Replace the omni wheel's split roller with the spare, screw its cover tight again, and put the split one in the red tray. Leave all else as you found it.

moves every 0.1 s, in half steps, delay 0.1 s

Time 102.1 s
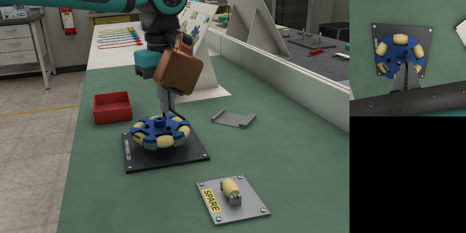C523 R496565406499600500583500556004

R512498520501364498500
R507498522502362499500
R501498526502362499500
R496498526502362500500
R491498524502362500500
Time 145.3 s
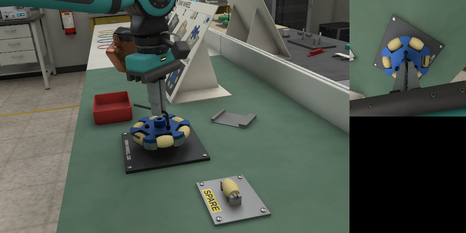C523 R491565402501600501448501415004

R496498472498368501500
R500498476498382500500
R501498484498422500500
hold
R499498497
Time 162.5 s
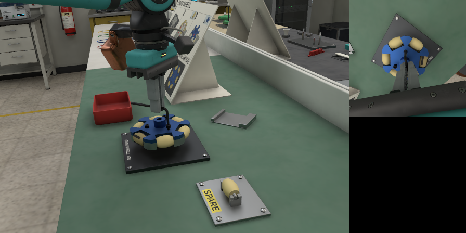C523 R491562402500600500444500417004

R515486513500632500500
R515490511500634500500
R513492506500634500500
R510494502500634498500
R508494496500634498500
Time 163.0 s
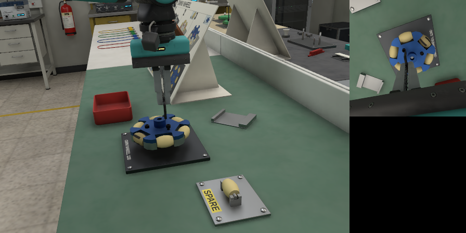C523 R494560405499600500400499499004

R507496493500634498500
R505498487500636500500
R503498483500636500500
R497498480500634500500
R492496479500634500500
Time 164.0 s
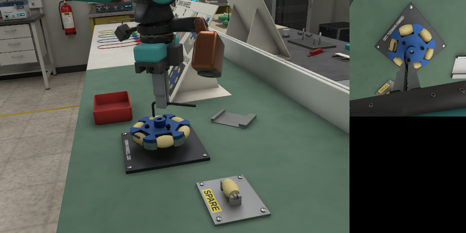C523 R493559399500600501545499589004

R463496489501632502500
R462498492502630501500
R461498497502630501500
R461498503499626502500
R472498503500594502500
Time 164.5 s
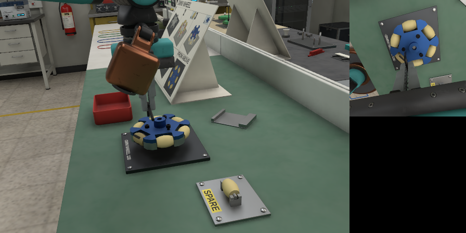C523 R486559397501600501600499510004

R484496501500550502500
R494496500
hold
R498498501500500500500
hold
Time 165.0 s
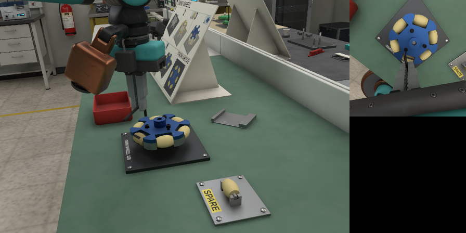C523 R482559397500600500595500469004

hold
R499508498500502500500
R499520498500504500500
R499526498
R497524499
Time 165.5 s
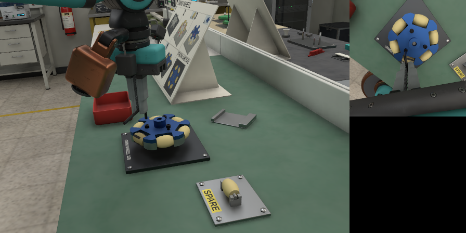C523 R482562397500600500595500467004

R499518498500496500500
R499514498500490500500
R501508497500490500500
hold
hold
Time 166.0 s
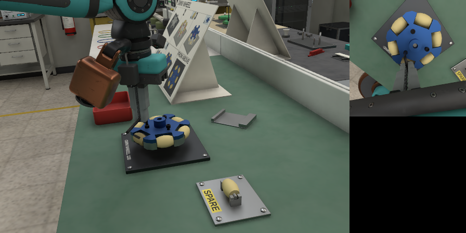C523 R482565397500600500596500471004

hold
R506498498499456498500
R514498498499412498500
R522498499500378500500
R524498504500370500500
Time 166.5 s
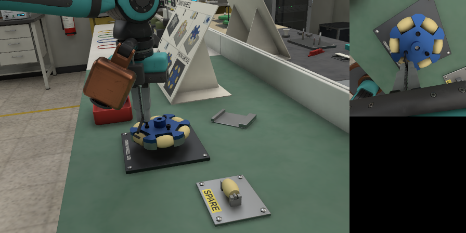C523 R484565397500600500600500503004

R523498509500368498500
R521498513501370498500
R515498518501368498500
R513498522501366499500
R508498524502364499500
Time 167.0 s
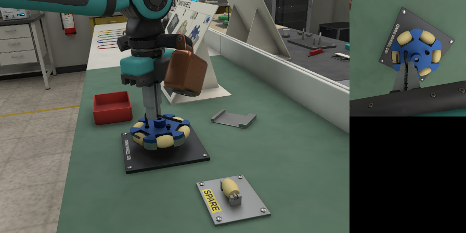C523 R489565400499600500551501586004

R501498526502362499500
R496498526502362500500
R490498526502362500500
R485498524502362500500
R481498520502362501500
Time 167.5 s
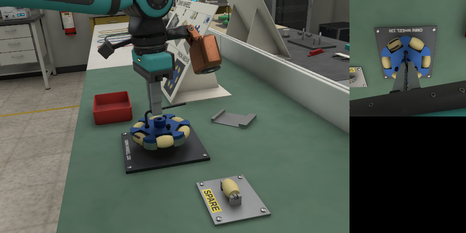C523 R489565405500600499451501587004

R477498515502364501500
R474498510501364501500
R471498506500362500500
R470498499502362499500
R471498493502364502500
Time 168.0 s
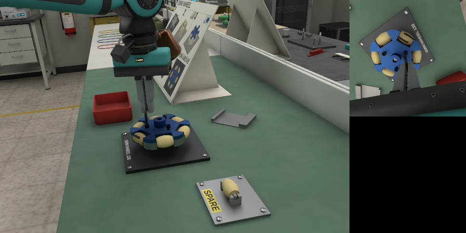C523 R484565408501600500400501501004

R473498487502368502500
R478498485499370502500
R481498480499370502500
R485498477499370502500
R489498476498370501500
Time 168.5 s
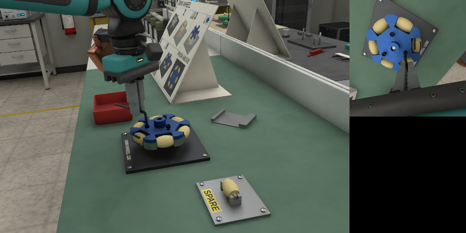C523 R479565406500600501446501416004

R494498474498370501500
R499498473498370501500
R502498476498386500500
R502498484498426500500
R500498492
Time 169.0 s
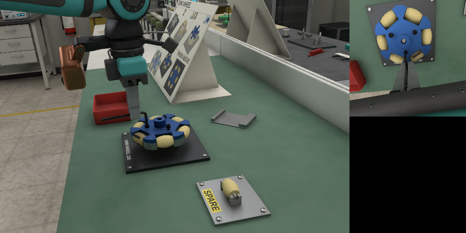C523 R479565401499600500536501407004

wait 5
R499498497
hold
hold
R498492499500516500500
R496486503500536500500
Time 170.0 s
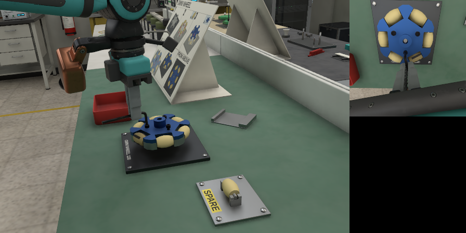C523 R479565400499600500543500410004

R495484511500570500500
R496490518500598500500
R498496522500618500500
R502498524500628498500
R508498523500632498500
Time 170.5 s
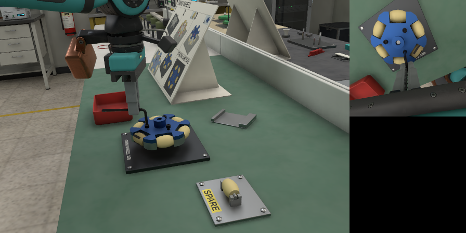C523 R478564403499600499481499402004

R513498521500634500500
R517498518502634499500
R519496513502634499500
R522496507501634498500
R526498502500636500500
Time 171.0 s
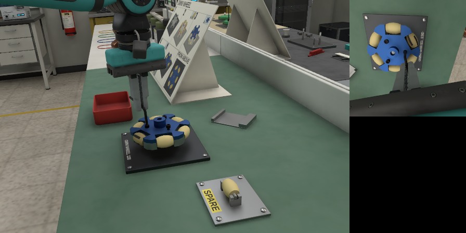C523 R482563408499600500407499464004

R528500497500638500500
R526498493498638500500
R522496486500638498500
R519496482499640498500
R514498477499640498500
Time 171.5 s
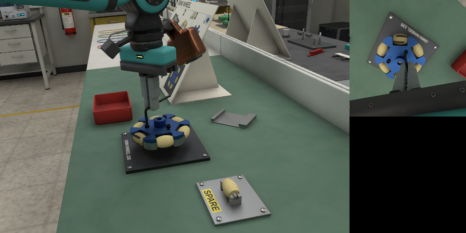C523 R487564407499600500416499555004

R510498476499640499500
R505498473498640499500
R500496472498638499500
R494496473500636500500
R490496475500634500500
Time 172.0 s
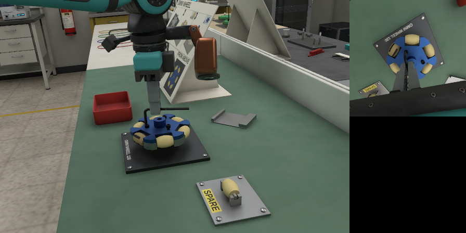C523 R489564401500600500518500598004

R485498477500634500500
R481498481498634501500
R477498485498634501500
R476496488499628502500
R479498494499610502500
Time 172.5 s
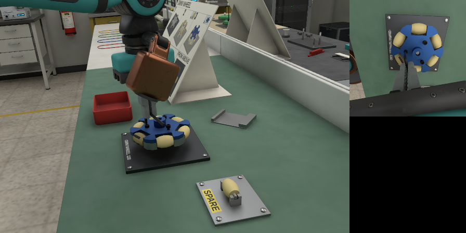C523 R486564397500600500593500536004

R482500497499588502500
R486502499500560500500
R492504500500534500500
R496506498502510500500
R500508500500494500500
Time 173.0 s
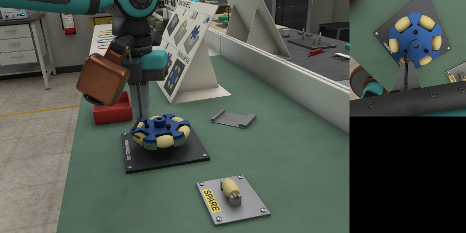C523 R483564397500600500599500485004

R500506498
hold
hold
R500500498500492500500
R508500497500454500500
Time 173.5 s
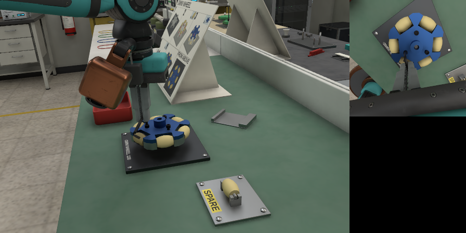C523 R483565397500600500599500487004

R516498498500412500500
R522498503500382500500
R523498507500372500500
R521498513501368498500
R518498517501366498500
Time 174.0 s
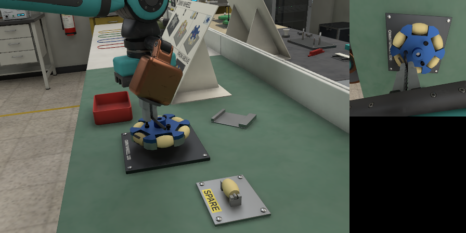C523 R487565398499600500583501556004

R513498522500364497500
R509498524502362499500
R502498526502362499500
R496498526502362500500
R491498526502362500500
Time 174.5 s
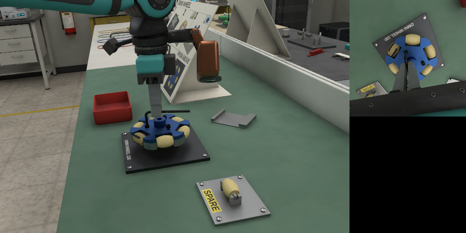C523 R490565403499600499494501600004

R484498524502362500500
R479498520502362501500
R476498515502362501500
R472498511501362501500
R470498505501362502500
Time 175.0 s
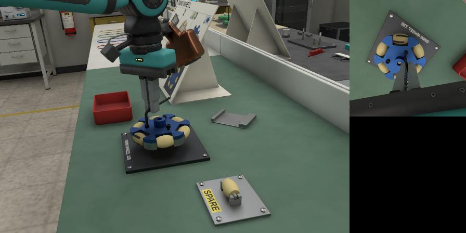C523 R487565408501600500410501544004

R470498498501362502500
R471498492500364502500
R473500488500366500500
R476500483500368500500
R479500480499370502500
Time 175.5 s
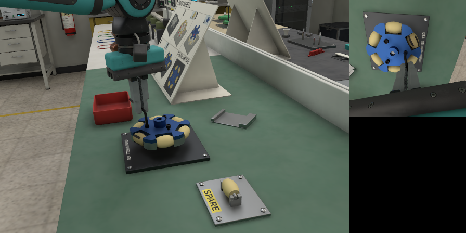C523 R481565407501600501417501445004

R483500476499370502500
R488500473498370501500
R494500472498368501500
R498498471498368501500
R502498476498382500500
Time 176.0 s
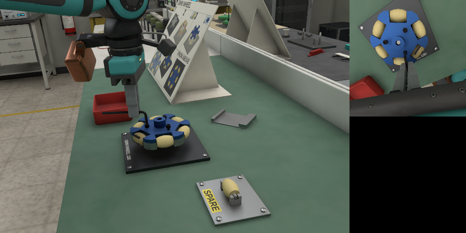C523 R478565402500600501502501400004

R502498484498422500500
hold
hold
R499498497500498500500
hold
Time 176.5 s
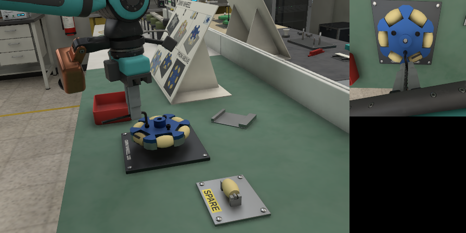C523 R479565400500600500544500410004

hold
hold
R497492501500516500500
R496486504500536500500
R494484513500572500500
R495490517500600500500
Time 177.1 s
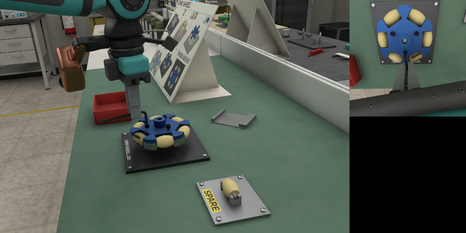C523 R479564400500600500537500407004

R498496522500620500500
R504498524500628500500
R508496523502632500500
R512498521502634499500
R516498517502634499500
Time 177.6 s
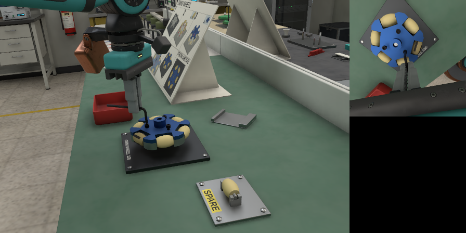C523 R479563405500600500453499412004

R520498515500632500500
R524496509500634500500
R525498504500636500500
R526498497501638498500
R525496491500638498500
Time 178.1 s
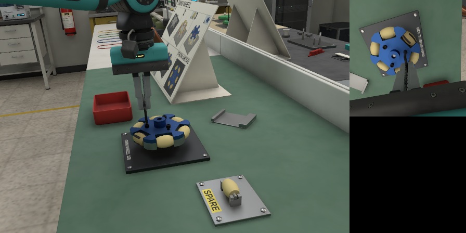C523 R484563408499600500400499494004

R522496487500640498500
R521498481500640500500
R516498477500640500500
R511498474500640500500
R506498473498640499500
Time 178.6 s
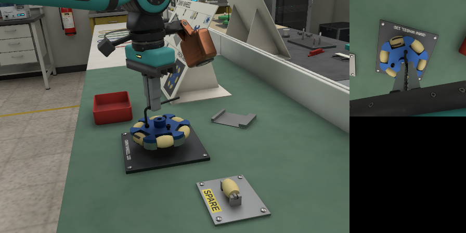C523 R489563406499600501446499584004

R500498472498638499500
R494496473498636500500
R488496473500634500500
R485496475500634500500
R483498480499632503500
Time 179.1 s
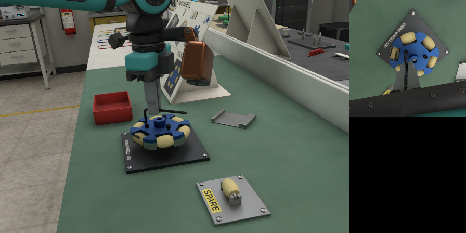C523 R489563400500600500546499589004

R479498484500632503500
R475498490499628502500
R476498494500612500500
R480500498500590500500
R488502499500560502500
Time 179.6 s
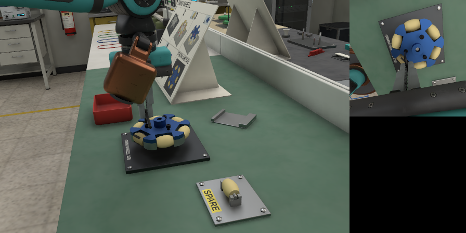C523 R484563397500600500599500511004

R494504500500534502500
R498506498500510500500
R500508498500496500500
R500506498500492500500
hold
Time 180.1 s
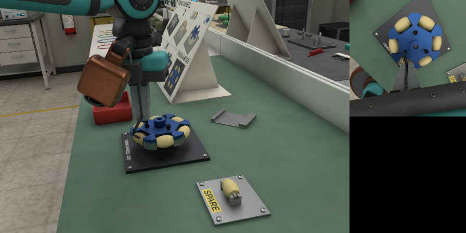C523 R483565397500600501599500485004

hold
R500500498500492500500
R508500497500456500500
R514498498500412498500
R520498503498382498500
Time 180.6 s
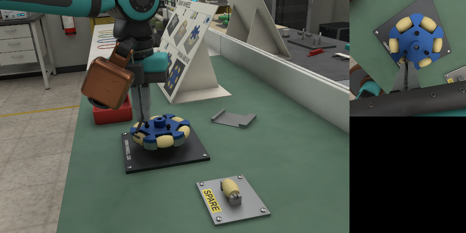C523 R484565397500600501600500494004

R521498508498370498500
R521498513499366498500
R517498518501364498500
R513498522501364498500
R509498524502364499500
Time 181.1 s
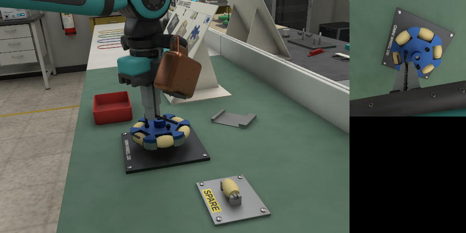C523 R488565399500600500562500579004

R502498526502362499500
R496498526502362500500
R491498526502362500500
R484498524502362500500
R479498520502362501500
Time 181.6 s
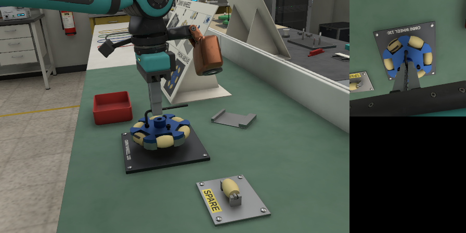C523 R490565405500600500463500593004

R476498515500362500500
R472500511500362500500
R470500505500362500500
R470498498501362502500
R471498492500366502500
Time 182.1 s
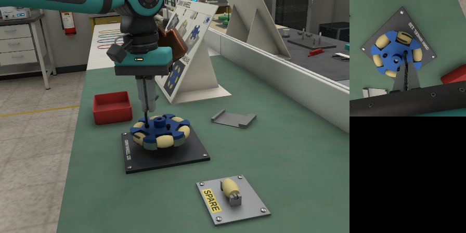C523 R485565408501600500401501513004

R473500488498368502500
R476500483498368501500
R480500478499368502500
R483498476499368502500
R489500473500370500500
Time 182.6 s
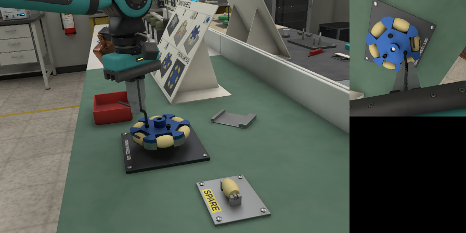C523 R479565406500600500437500422004

R494500471500370500500
R498498471498368501500
R502498476498382500500
R502498484498422500500
R500498492498464499500
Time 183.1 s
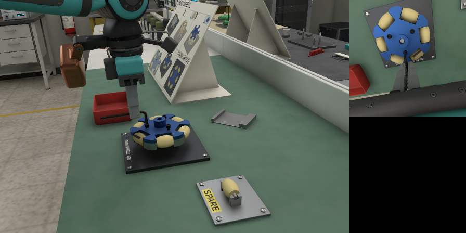C523 R479565401500600501530501405004

hold
hold
hold
R497492501500516500500
R496486504500536500500
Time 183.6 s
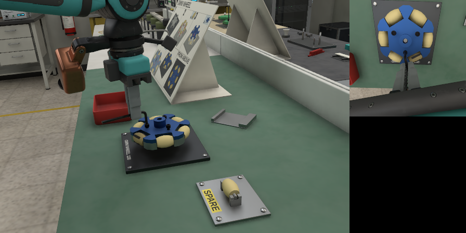C523 R479565400500600500544500410004

R494484513500570500500
R495490517500598500500
R498496522502620501500
R504498523502628500500
R508496523502632500500
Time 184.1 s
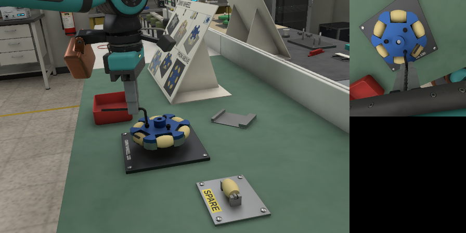C523 R478563403500600500482500402004

R512496521502634499500
R516498518500634500500
R521498513500634500500
R524498509500634500500
R525498504501636498500
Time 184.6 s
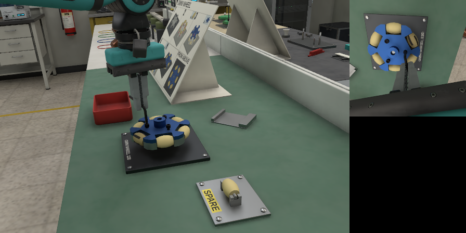C523 R482563408500600500407499464004

R526498497501638498500
R525496492500638498500
R522496485502638500500
R521498481500640500500
R516498478500640500500
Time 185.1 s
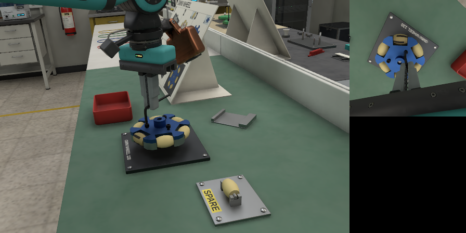C523 R487563407500600501422499563004

R511498475499640499500
R506498473498640499500
R500496472500638500500
R494496473500636500500
R488496475500634500500
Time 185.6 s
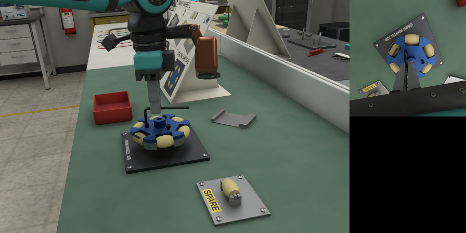C523 R490563401500600501517499599004

R483498478498634501500
R481500481499634503500
R479498484500634503500
R476496488500628500500
R477496492500610500500
